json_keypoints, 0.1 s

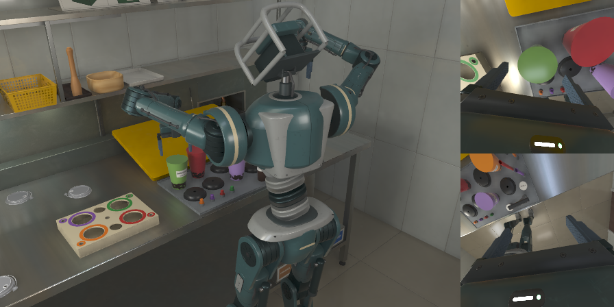R 401 -338 434, 0 0 -100, 0 -100 0, 110. L 515 189 178, 0 0 -100, -22 -98 0, 110. Base. Camera -964 744 902, 79 -44 -43, -49 -87 -2
{"right": {"points": [400.8, -338.0, 554.5, 400.8, -272.9, 434.5, 400.9, -402.9, 434.5]}, "left": {"points": [514.7, 189.1, 297.7, 500.7, 125.1, 178.0, 529.5, 251.9, 177.4]}, "base": [0.0, 0.0, 0.000]}

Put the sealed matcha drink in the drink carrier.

{"right": {"points": [400.9, -338.1, 554.2, 400.8, -273.1, 434.3, 400.9, -403.1, 434.2]}, "left": {"points": [515.2, 190.1, 279.7, 500.8, 125.2, 160.5, 529.5, 252.0, 158.9]}, "base": [-0.1, -0.1, 0.000]}
